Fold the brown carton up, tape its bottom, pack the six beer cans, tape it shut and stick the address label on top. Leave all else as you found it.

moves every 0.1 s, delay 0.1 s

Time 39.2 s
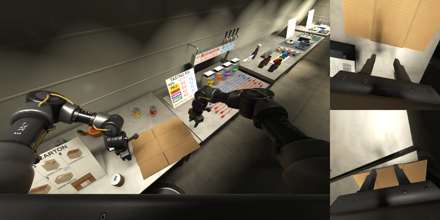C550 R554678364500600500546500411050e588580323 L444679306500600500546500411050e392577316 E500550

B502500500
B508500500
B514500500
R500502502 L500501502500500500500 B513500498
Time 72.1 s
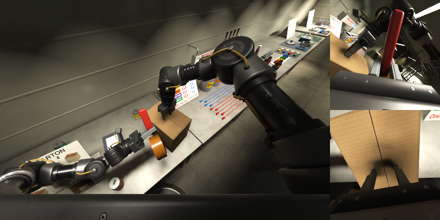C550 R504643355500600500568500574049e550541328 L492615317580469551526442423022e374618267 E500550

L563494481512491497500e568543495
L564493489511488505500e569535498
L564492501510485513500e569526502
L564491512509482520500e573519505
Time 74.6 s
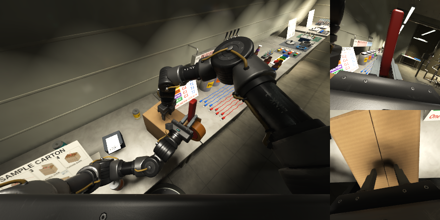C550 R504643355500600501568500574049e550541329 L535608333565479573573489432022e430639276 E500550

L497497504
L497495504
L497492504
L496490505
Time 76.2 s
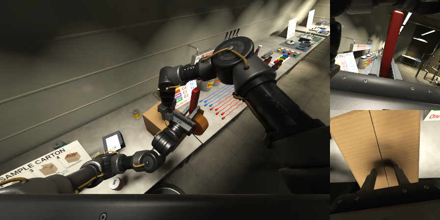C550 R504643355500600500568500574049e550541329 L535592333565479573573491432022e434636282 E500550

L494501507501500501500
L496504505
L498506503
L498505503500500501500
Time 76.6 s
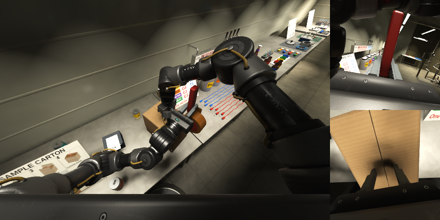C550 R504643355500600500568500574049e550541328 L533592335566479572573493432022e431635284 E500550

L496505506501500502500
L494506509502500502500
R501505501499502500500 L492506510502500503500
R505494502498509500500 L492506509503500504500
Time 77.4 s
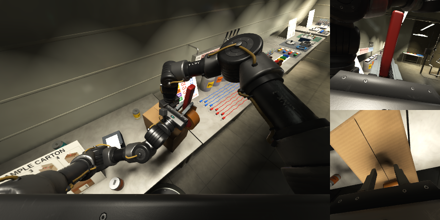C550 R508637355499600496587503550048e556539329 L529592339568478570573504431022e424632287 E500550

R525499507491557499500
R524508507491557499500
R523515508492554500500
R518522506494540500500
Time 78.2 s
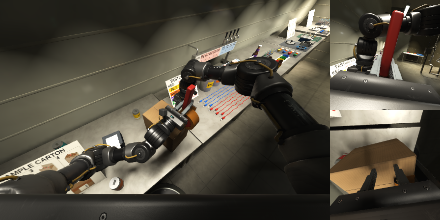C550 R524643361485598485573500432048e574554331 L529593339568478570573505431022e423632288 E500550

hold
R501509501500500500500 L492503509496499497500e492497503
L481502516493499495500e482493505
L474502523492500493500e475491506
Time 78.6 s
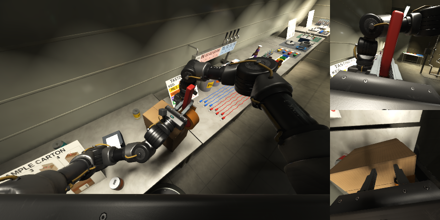C550 R524643361485598485573500431048e574554331 L526592341567478571573501432022e420630290 E500550

Re500501500 L470502529492500492500e471488507
L466503535490500491500e467485508
L462505539489500489500e464482507
L457507543488499488500e463480505
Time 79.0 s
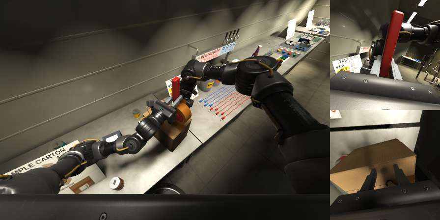C550 R524643361486598485573500431048e574553331 L514591353564479573572483432022e407623293 E500550

L453509546487499488500e463479503
L451512548487500487500e464480501
L452514547487500487500e469482499
L452517547487500487500e474484498
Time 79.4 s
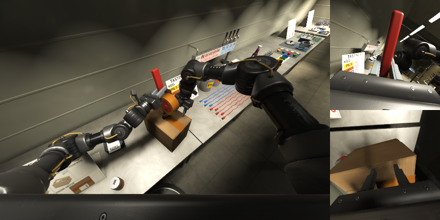C550 R524643361486598485573500431048e574553331 L497593369561480577566459437022e396617294 E500550

L451520548486500487500
L451523547486499487500
L453525545486499487500
L458525541487500488500
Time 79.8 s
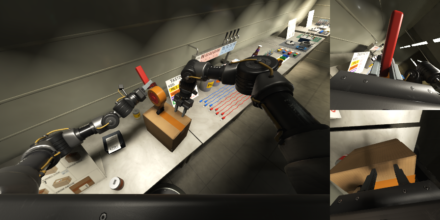C550 R524643361486598485573500431048e575553331 L474600389556484581552431450022e386611293 E500550

L463523537489500490500
L469519531492499492500
L473516526494499494500e501495505
L479513522496500496500
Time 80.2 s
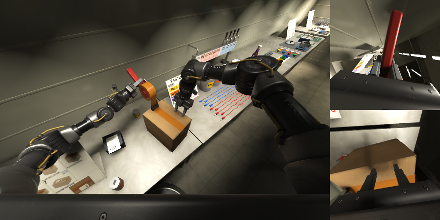C550 R524643361486598485573500431048e575553330 L461607402554488583540416462022e386610294 E500550

L482511519497500497500
L485510516498499499500
L488508513499499500500
L496507507499500498500
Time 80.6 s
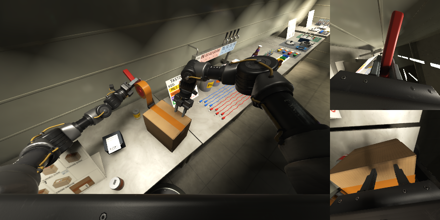C550 R524643360486598485573500431048e575553330 L452613410553490584535412467022e388608296 E500550

L502508501497500497500
L507510495496500497500
L510511493496500496500
L508514495496500496500
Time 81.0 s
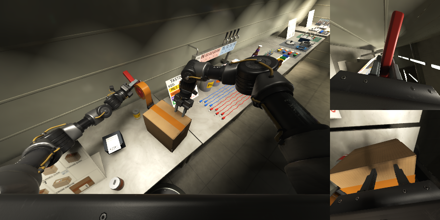C550 R524643360486598485573500431048e575553330 L452616410553491584533411469022e388610295 E500550

L505515498496501495500
L502516501496501495500
L502518501496500495500
L502518501496500495500
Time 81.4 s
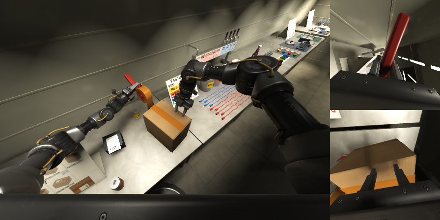C550 R524643360486598485573500431048e575553330 L453623409553492584530409472024e392614294 E500550

L502517501496500496500
L502515501
L503512501497500497500
L502509501
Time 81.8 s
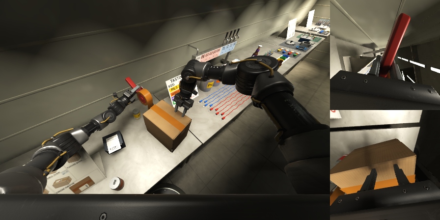C550 R524643360486598485573500431048e575553330 L453629409552492585529408474024e394616294 E500550

L503504500498500498500
L506492497503500503500e494496501
L510480493508501508500
L511475492510500511500
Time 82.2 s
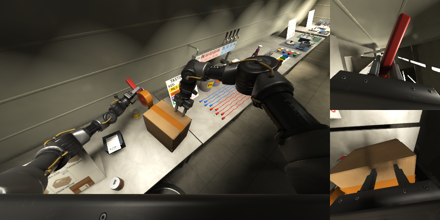C550 R524643360486598485573500431048e575553330 L454629409553491585531409472024e394615294 E500550

L512475491512500512500
L514477489513501513500
L516478486513501513500
L518479485513500513500
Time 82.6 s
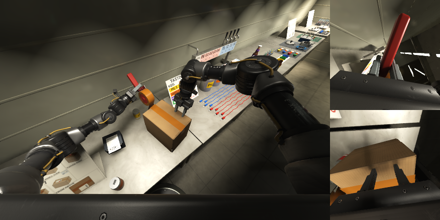C550 R524643360486598485573500431048e575553330 L459618403556486582549426454024e388611294 E500550

L520482484513500513500
L521484483513500514500
L520486483512500513500
L510490492507500508500
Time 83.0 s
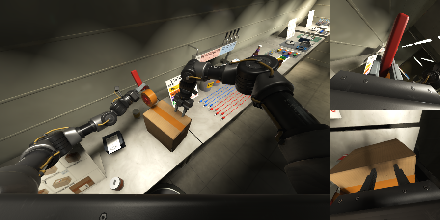C550 R524643361486598485573500431048e575553330 L468610395559482579563448442023e387610294 E500550

L499494503
L485496517497500496500e497491505
L477498524494500493500
L483499518495500494500
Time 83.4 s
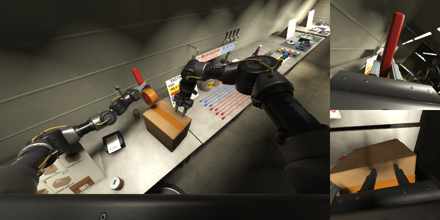C550 R524643361486598485573500431048e574553330 L467607396559482578564452440022e386608295 E500550

hold
L500500502
L500500501499500500500
hold
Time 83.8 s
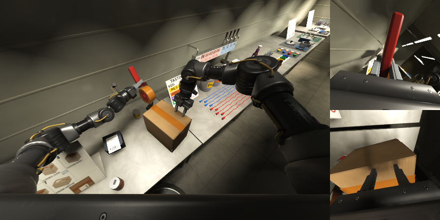C550 R524643360486598485573500431048e575553330 L462607400558482579562447442022e385607296 E500550

hold
hold
hold
L501501503
L501502504
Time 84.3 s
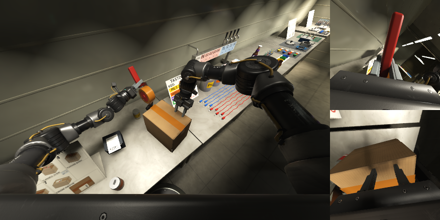C550 R524643360486598485573500431048e575553330 L462607400559482579562447442022e385607296 E500550

hold
hold
hold
L495505508494500494500
L488510514489500488500
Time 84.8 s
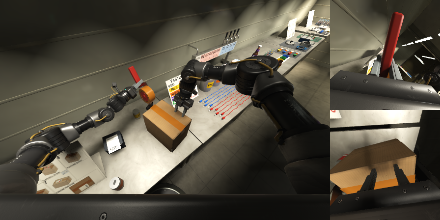C550 R524643360486598485573500431048e575553330 L462607401559482579562447442022e385607296 E500550

L485514517485500484500
L484515517484500483500
L485515516483500483500
L488515514483501483500
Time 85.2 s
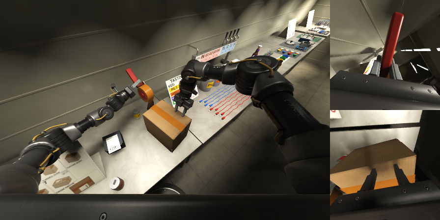C550 R524643360486598485573500431048e575553330 L456612407556486582549426454022e388609296 E500550

L496512507486501486500
L502511500490500490500
L505514497493500493500
L504519499495500495500
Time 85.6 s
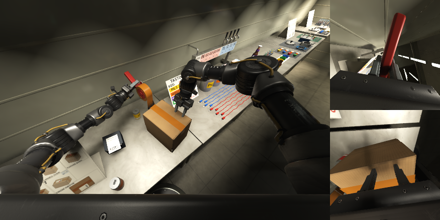C550 R524643360486598485573500431048e575553330 L453618410554491584533411469023e390610296 E500550

L503520501496501495500
L503520501496501495500e506505500
L502517500496500496500
L502514500
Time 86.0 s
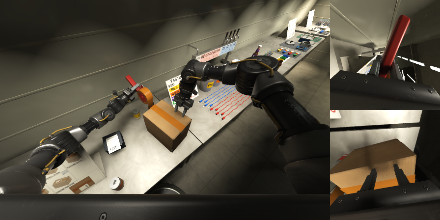C550 R524643360486598485573500431048e575553330 L453626410554492584529408473025e393613295 E500550

L503511500497500497500
L503509500
L503507500
L503503500
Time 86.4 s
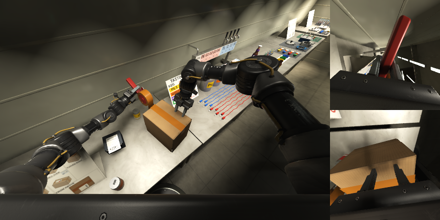C550 R524643360486598485573500431048e575553330 L453630410553492584528407474025e395615295 E500550

L506491497503500503500
L510480493508500509500
L512474491511500512500
L513476490512501513500
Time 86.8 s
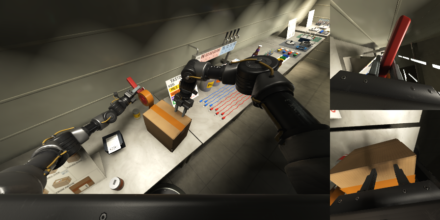C550 R524643360486598485573500431048e575553330 L455626408554491584534411469025e393614295 E500550

L514477489513501513500
L517478487513500513500
L519478485513500514500
L520481483512500514500e493492502
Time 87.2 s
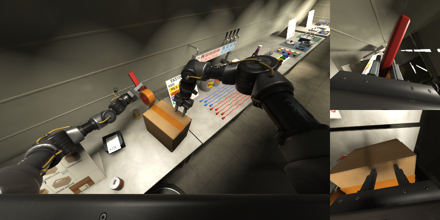C550 R524643360486598485573500431048e575553330 L462615402557486581553431451024e388611294 E500550

L521483482513500513500e495493502
L520487483512500512500
L511490492508501508500
L500494503
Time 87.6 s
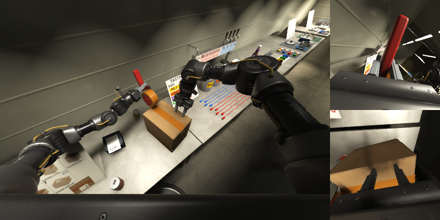C550 R524643361486598485573500431048e575553330 L469609395559483579564452441024e386608295 E500550

L485496516496500496500
L476498524493500493500
L482499518
L494500508498500498500
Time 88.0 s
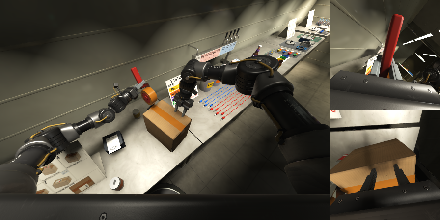C550 R524643361486598485573500431048e574553330 L464607399560483578563449441022e385606296 E500550

hold
hold
L498507503496500496500
L496514505492501493500
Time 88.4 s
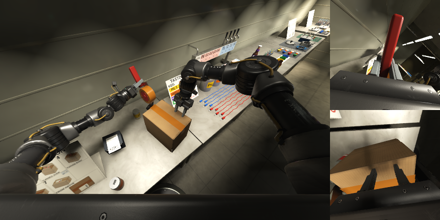C550 R524643361486598485573500431048e574553330 L463607401559484579562447442022e385606296 E500550

L498515504492501493500
L501510502495500495500
L505506498
L506503496500500500500
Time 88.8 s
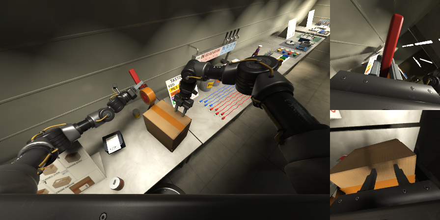C550 R524643360486598485573500431048e575553330 L462612402559486580557437447022e387609295 E500550

L507501495501500501500
L508500494501500501500
L510500493501501501500
L511500493501501502500
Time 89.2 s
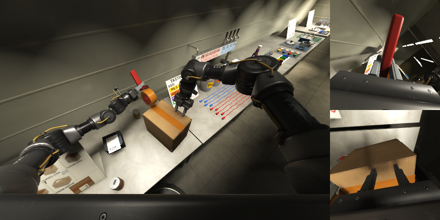C550 R524643360486598485573500431048e575553330 L465612399559485580560441445022e387609295 E500550

L511501493501501502500
L510503493500501501500
L508505495499501500500
hold
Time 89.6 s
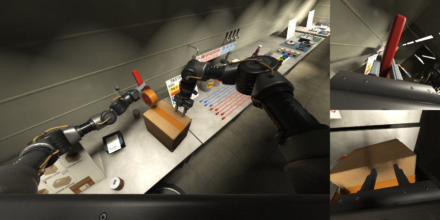C550 R524643360486598485573500431048e575553330 L467610397559484579562446443023e387609295 E500550

hold
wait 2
L501504503
L497502507
L493498509e496492504
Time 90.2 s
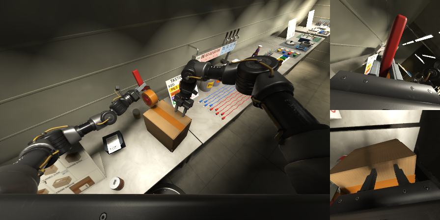C550 R524643361486598485573500431048e575553330 L467611397559484579562447442023e387609295 E500550

L489493512
L488490512
L490489511
L493492508
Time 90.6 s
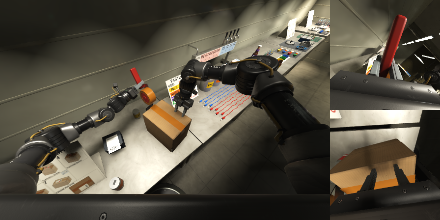C550 R524643361486598485573500431048e575553330 L463608401560485579561445443023e385605297 E500550

hold
hold
L500500502
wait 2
L490496501498502502500
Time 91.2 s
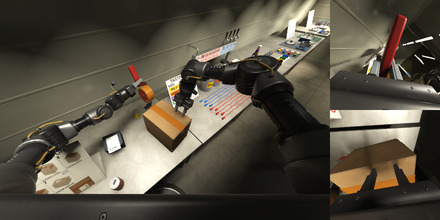C550 R524643361486598485573500431048e575553330 L461606403560485579561445443023e384605297 E500550

L477494500497506505500
L465507497494511510500
R500507499500500500540 L458528492491514516500
R500499499500500500540 L455542489489514520500
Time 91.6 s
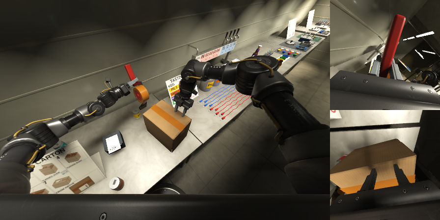C550 R524643361486598485573500431048e574553330 L453607401567493574561448440022e377597296 E500550

R500488499500501501540 L456549488489513522500
R501476496500504505540 L455552487489512523500e490470506
R502470490501510509540 L453550484488510524500
R506473478501520517526 L451548482488508526500
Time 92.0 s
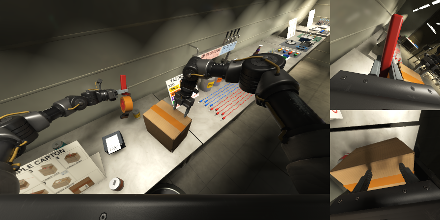C550 R524636358481597486569503428088e585550328 L431629395577531556564460434022e369582295 E500550

R511480467501529524500 L450546481488507528500
R516491460499535526500 L449544480487505529500
R519501456497538527500e589542442 L447543478487504530500
R519512454494540525500e576545434 L446545476486504530500
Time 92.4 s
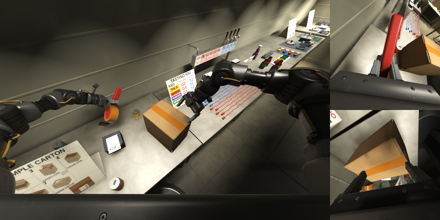C550 R528630347452588500535519408109e614559317 L412647388565563542569474433022e369574299 E500550

R519521454492542523500e561546430 L446547475486504530500
R518533458492543519500e544547432 L452551476486503528500
R517543464492542516500e527547439 L461554479487502525500
R511554475494537512500 L473558483489502521500
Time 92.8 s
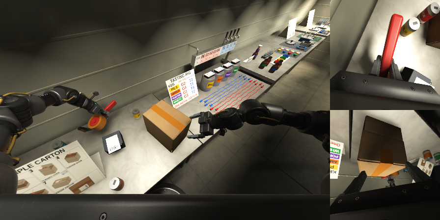C550 R536638329435570529470512405109e640578289 L390667379534590525573491432022e375572306 E500550

R504558488496529507500 L483556489492501515500
R498548497498517503500 L491545494495500509500
R493531502 L496532497
R493517503 L499522498
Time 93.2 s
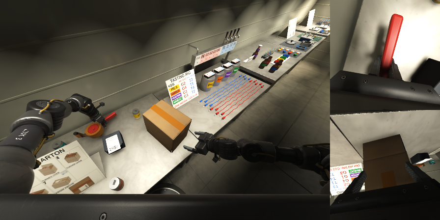C550 R538659322444566551432499427109e639598273 L382689373515598514573499431022e391586312 E500550

R496509502 L501516499499500502530
R499504500500500500500
L502502499
hold
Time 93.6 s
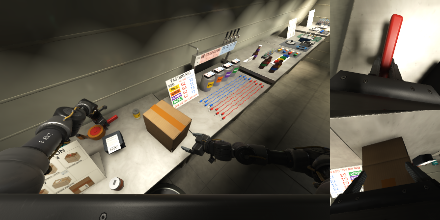C550 R537664324445565552432500427109e637602274 L382696373512598513573500431028e401596313 E500550

hold
L499500500
hold
hold
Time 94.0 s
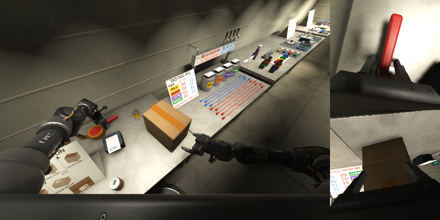C550 R537664324445565552432500427109e637602274 L382696373512598513573500432052e401596313 E500550

hold
hold
hold
hold
hold
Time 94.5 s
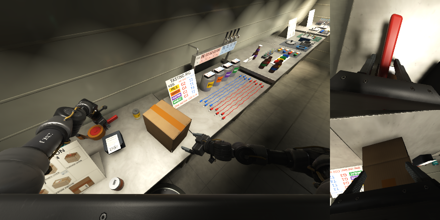C550 R537664324445565552432500427109e637602274 L382696373512598513573500431052e401596313 E500550

L500499498
hold
hold
hold
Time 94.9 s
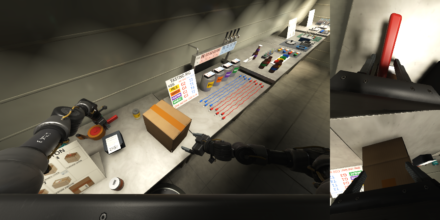C550 R537664324445565552432500427109e637602274 L382696373512598513573500431052e400595313 E500550

hold
L498487498e476478499
L496473496e460462496
L495467496
R499500499 L498470496500503500500
